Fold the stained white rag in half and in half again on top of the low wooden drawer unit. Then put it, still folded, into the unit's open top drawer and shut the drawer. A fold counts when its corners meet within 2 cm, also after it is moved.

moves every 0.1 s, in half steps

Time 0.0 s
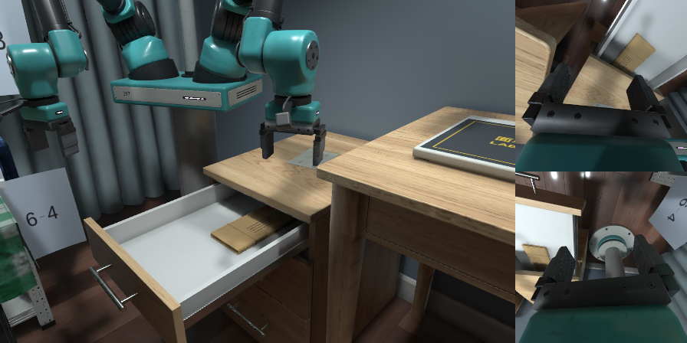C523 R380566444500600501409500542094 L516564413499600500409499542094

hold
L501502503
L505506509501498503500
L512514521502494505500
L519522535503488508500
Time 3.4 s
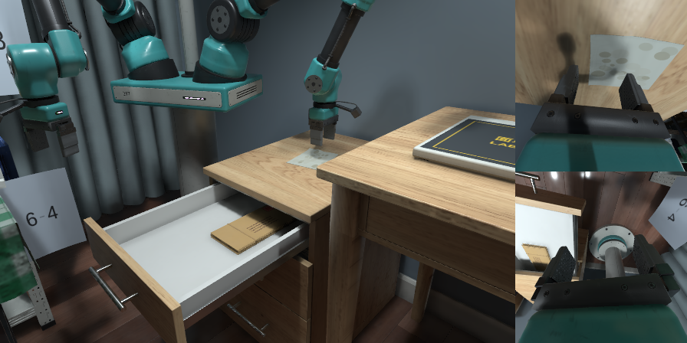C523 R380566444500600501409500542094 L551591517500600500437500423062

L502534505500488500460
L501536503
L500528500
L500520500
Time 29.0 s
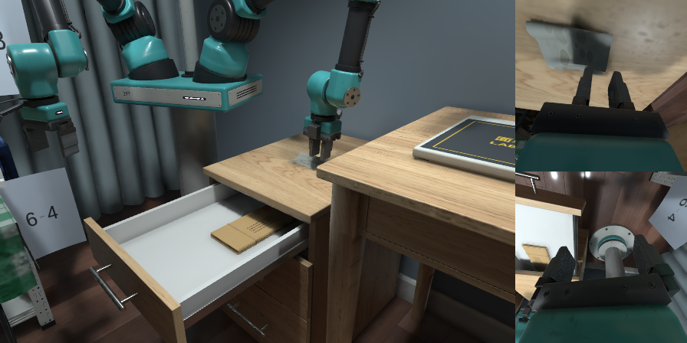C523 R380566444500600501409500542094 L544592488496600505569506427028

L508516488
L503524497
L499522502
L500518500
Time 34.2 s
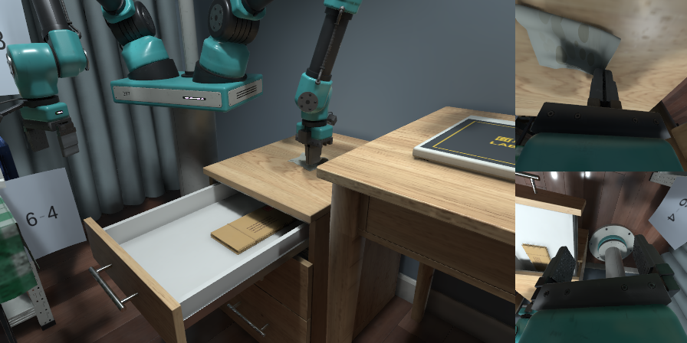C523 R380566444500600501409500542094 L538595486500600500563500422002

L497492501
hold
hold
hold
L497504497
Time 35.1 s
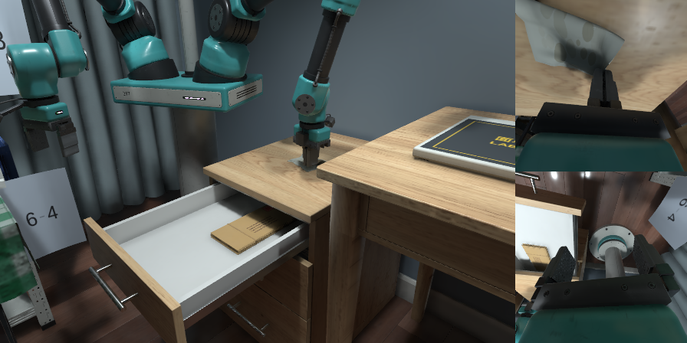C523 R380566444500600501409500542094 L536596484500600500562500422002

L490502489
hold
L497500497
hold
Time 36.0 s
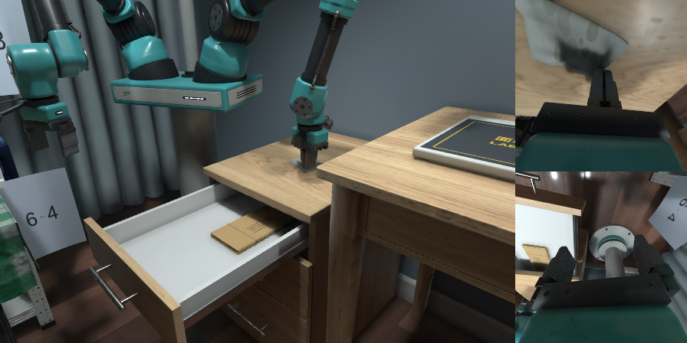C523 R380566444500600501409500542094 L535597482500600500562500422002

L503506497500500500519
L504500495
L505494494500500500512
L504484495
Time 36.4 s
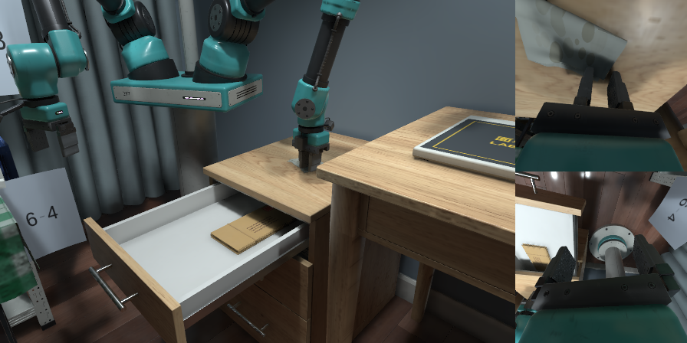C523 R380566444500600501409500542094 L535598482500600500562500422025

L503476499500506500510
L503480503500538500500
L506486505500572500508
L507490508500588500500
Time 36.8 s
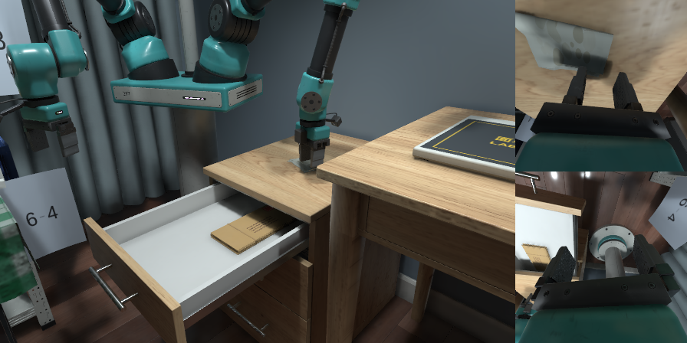C523 R380566444500600501409500542094 L536594482500600500545500411044

L507490508500590500508
L510490507500592500500
L510490507498592499508
L509492509498592499500
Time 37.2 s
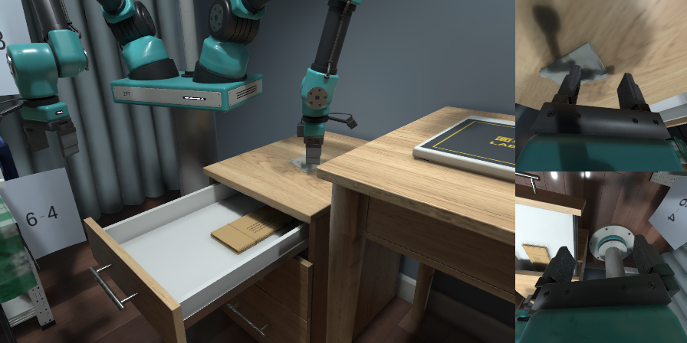C523 R380566444500600501409500542094 L539592483500600500471500404064

L507492508500592500507
L507490508500592500500
L508490506500584500500
L506496505500552500500
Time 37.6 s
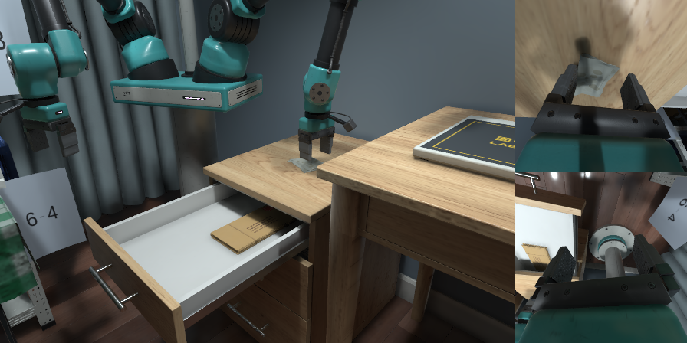C523 R380566444500600501409500542094 L540590485500600500421500438071

L501504503500518500500
hold
L500502500
hold
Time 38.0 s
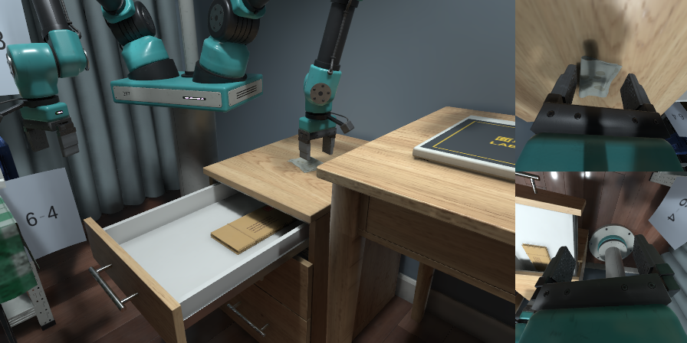C523 R380566444500600501409500542094 L541590485500600500413500451071

hold
L494512504505500494494
L488526508508500488500
L491530505504500491500
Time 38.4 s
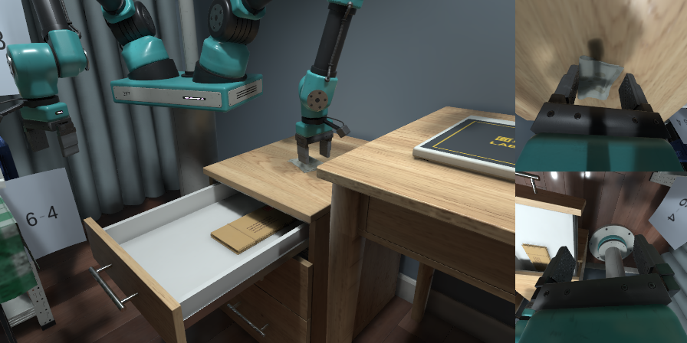C523 R380566444500600501409500542094 L539594486505600503413506451065

L497530501502500496500
L498526499
L500520500
L500514500
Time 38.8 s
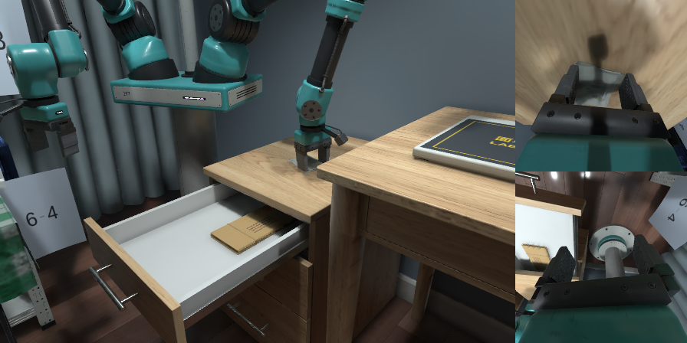C523 R380566444500600501409500542094 L539599486506600504413507451065

L501510498
L500508500
L500506500
hold
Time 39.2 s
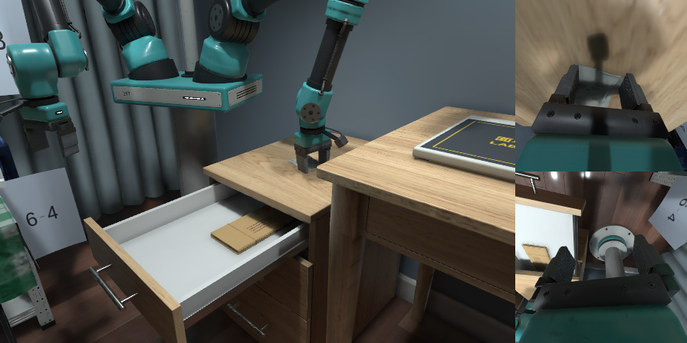C523 R380566444500600501409500542094 L539600486507600504413508451065

L498504499500500500495
hold
L496504498500500500491
L495504498
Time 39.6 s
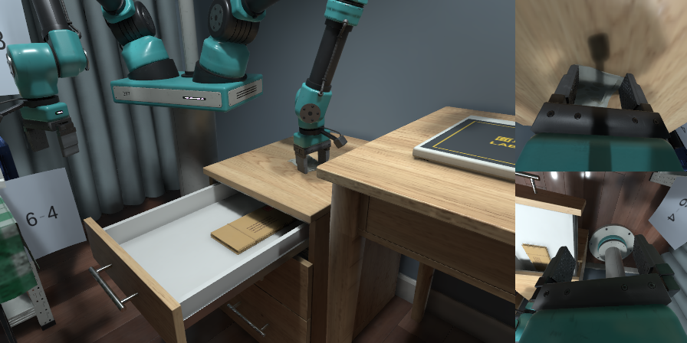C523 R380566444500600501409500542094 L539600486507600504413509451065

L495504498500500500490
L496502498
L496502498
L498502499500500500497
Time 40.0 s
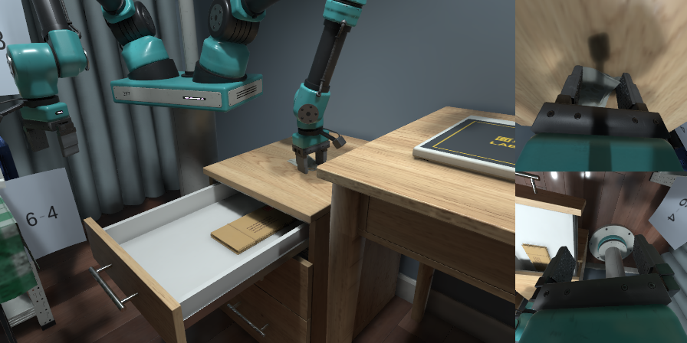C523 R380566444500600501409500542094 L538600485507600504413508451052

hold
hold
L500494500
L500488500
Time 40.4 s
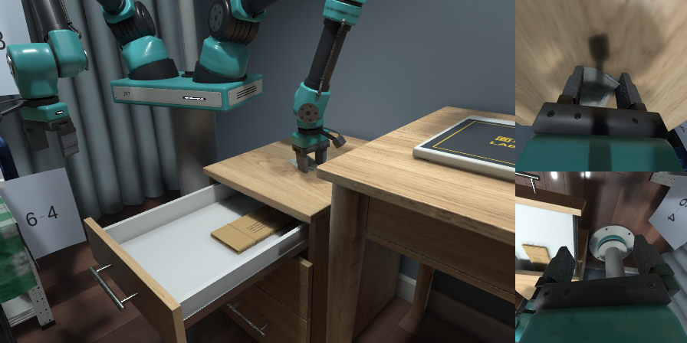C523 R380566444500600501409500542094 L538599485507600504413508451052

L500480500
L500472500
L500468500
L499468502500494500500
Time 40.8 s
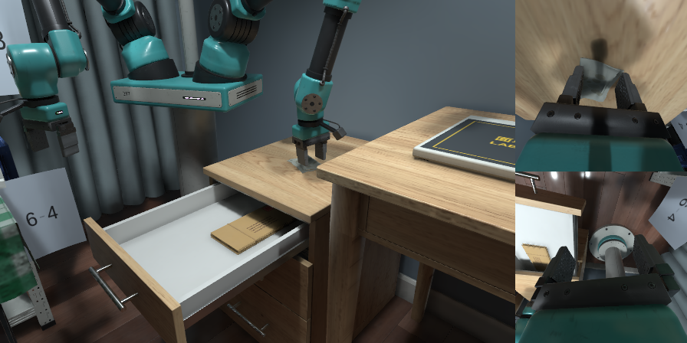C523 R380566444500600501409500542094 L538593486507600504413508451052

L499476508497460501500
L497484516497426501500
L496490518497416503500
L497492516495418502500
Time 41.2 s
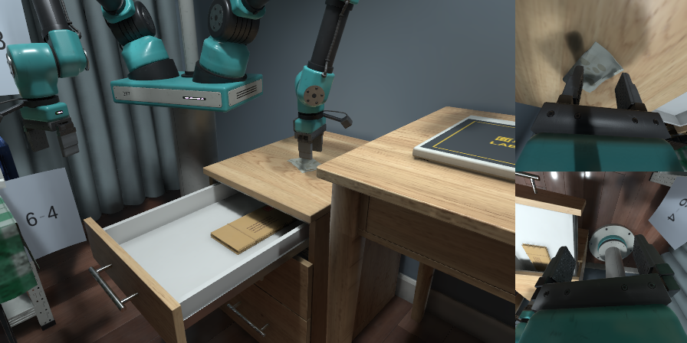C523 R380566444500600501409500542094 L537590488505600505443506418052

L497490516496420500500
L497490516497422501500
L497492516497424503500
L497490516495424502500
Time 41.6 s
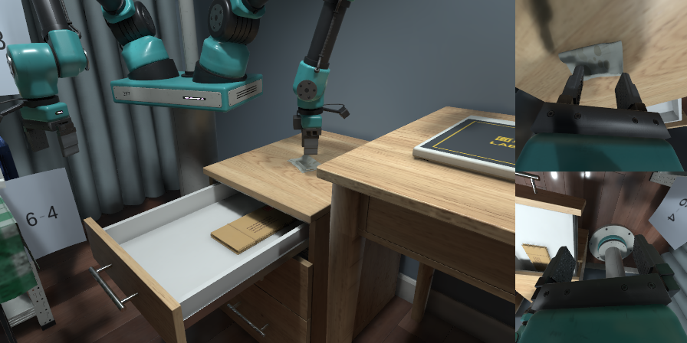C523 R380566444500600501409500542094 L536588492501600502505502400052

L495490515496424500500
L496492514497426501500
L498498510497450501500
L500502504500478500500
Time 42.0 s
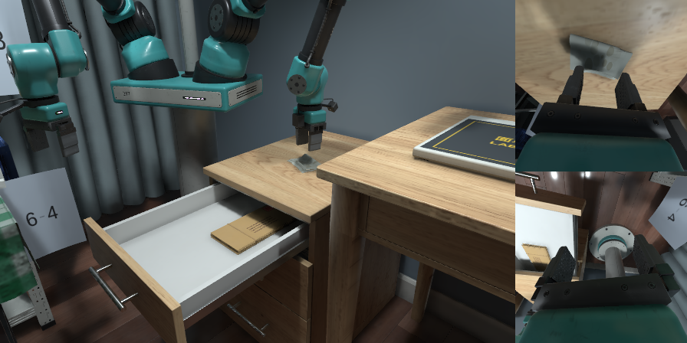C523 R380566444500600501409500542094 L536586495500600500547500412052

L500504500
hold
hold
L501524507498514499500
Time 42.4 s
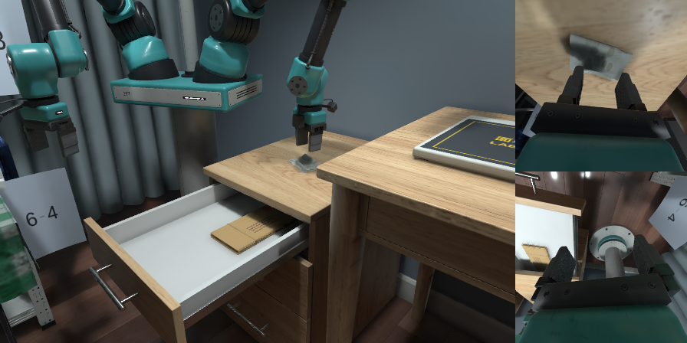C523 R380566444500600501409500542094 L536587494500600500548500412052

L505548513498526499500
L505550509500520500500
L502540501
L500530500
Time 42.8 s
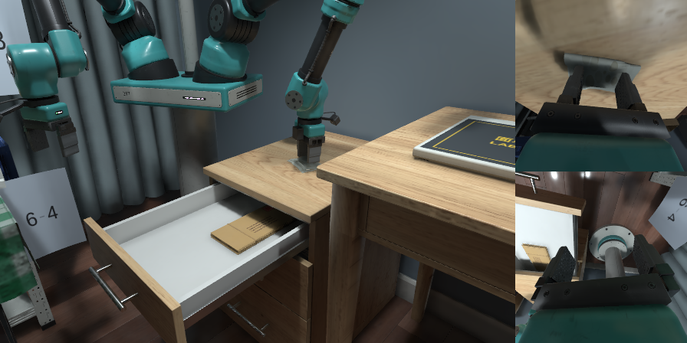C523 R380566444500600501409500542094 L536597496500600500536500407052

L500524500
L500516500
L500512500
L500506500
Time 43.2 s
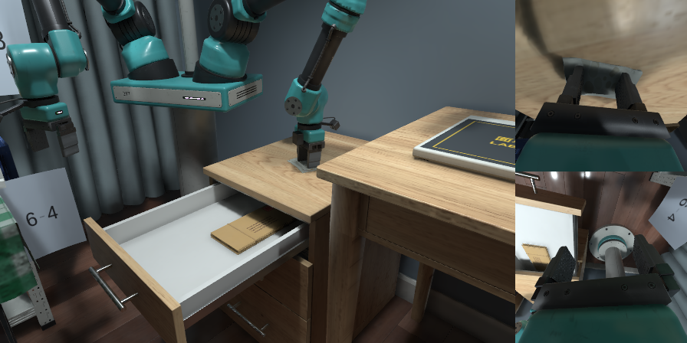C523 R380566444500600501409500542094 L536600496500600500536500407052

L500506500
L500506500500500500497
hold
hold
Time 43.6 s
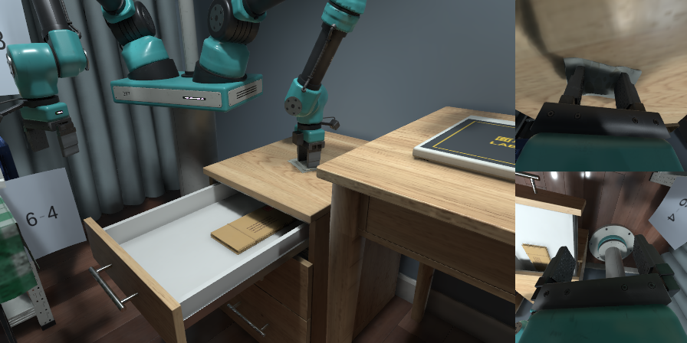C523 R380566444500600501409500542094 L536600496500600500536500407049

hold
L500506500500500500490
L498506499
hold
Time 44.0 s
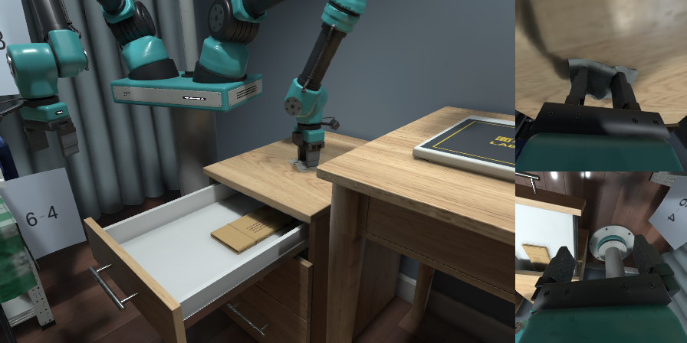C523 R380566444500600501409500542094 L536600496500600500536500407039

hold
L500506500500500500490
hold
hold
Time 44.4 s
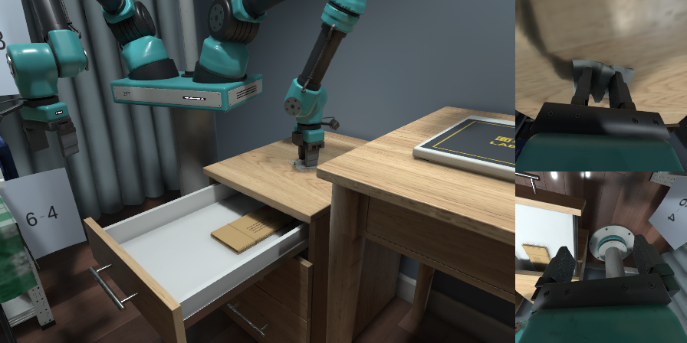C523 R380566444500600501409500542094 L536600496500600500536500407030

L498506499
L498506499500500500490
hold
hold
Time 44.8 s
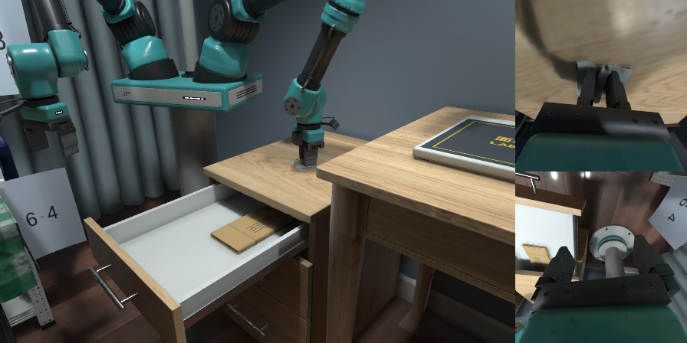C523 R380566444500600501409500542094 L536600496501600500536500407020

hold
L500506500499500502490
hold
hold
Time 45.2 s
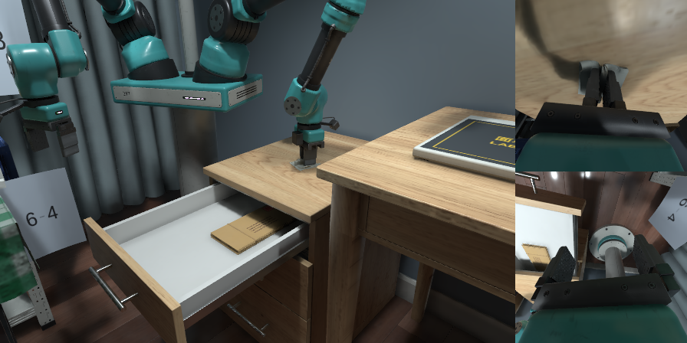C523 R380566444500600501409500542094 L536600496500600500536500407010

hold
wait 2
L498506499500500500495
L498506499500500500495
L500506500500500500495
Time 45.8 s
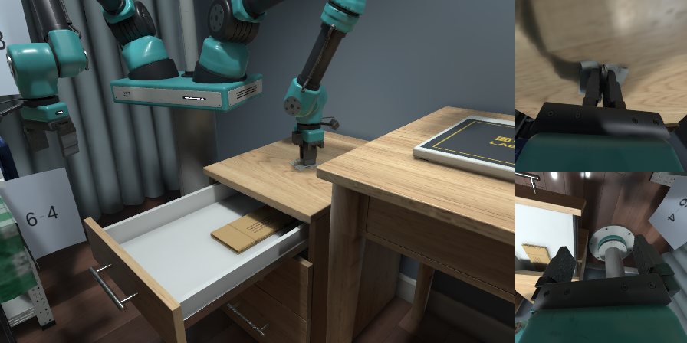C523 R380566444500600501409500542094 L536600496500600500536500407010

hold
hold
hold
L498506499
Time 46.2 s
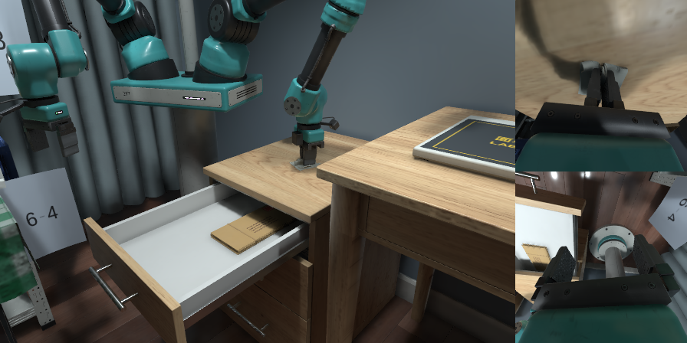C523 R380566444500600501409500542094 L536600496500600500536500407007

hold
hold
hold
hold
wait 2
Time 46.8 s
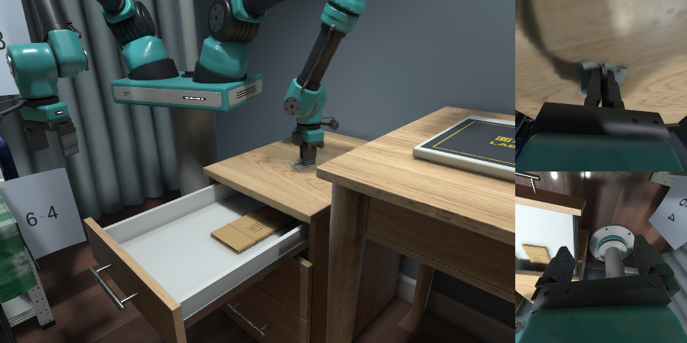C523 R380566444500600501409500542094 L536600496500600500536500407007

hold
L500486500
L499466497
L500454491498498499500
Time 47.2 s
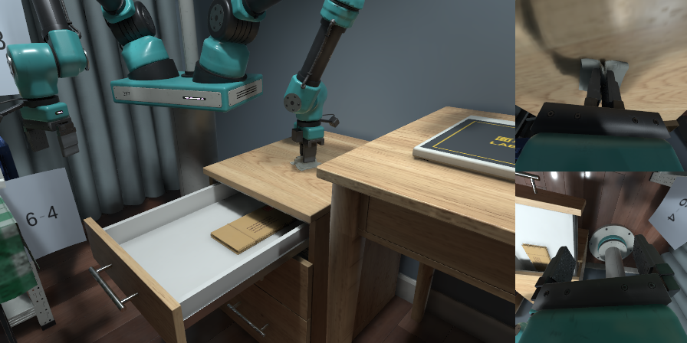C523 R380566444500600501409500542094 L536598496500600500536500407007

L504458482495492496500
L507472466486480487500
L509486447478472481500
L510494434475466478500
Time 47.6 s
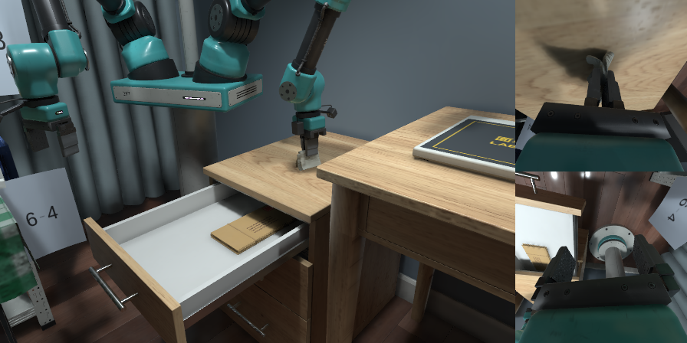C523 R380566444500600501409500542094 L537591488509599490547487413007

L513496433475464478500
L513498433473466477500
L512496435473466477500
L510496434474464475500
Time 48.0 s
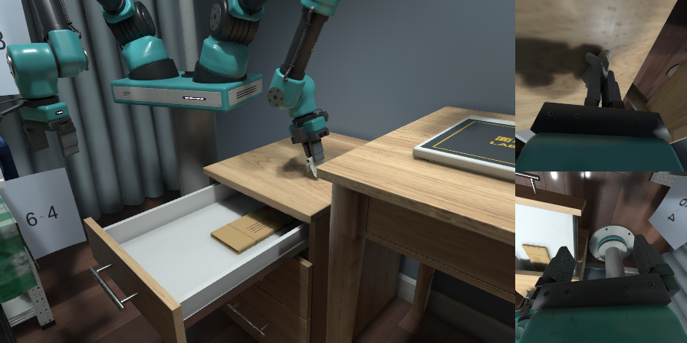C523 R380566444500600501409500542094 L540590474530592477564462433007

L511496437476466476500
L512496435475466478500
L509496441476468480500
L497504468484480486500
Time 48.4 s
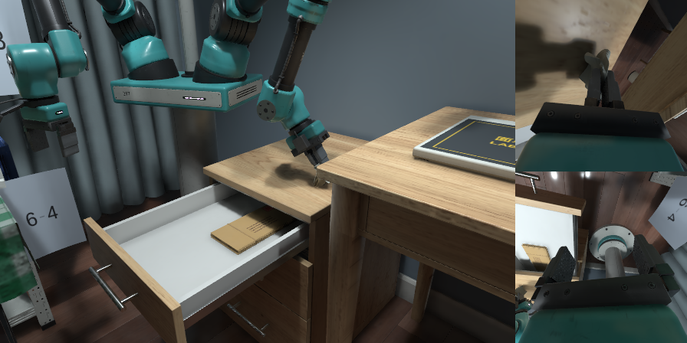C523 R380566444500600501409500542094 L542589460552581471570441459007

L483514499
L471520515
L462522520
L460520521
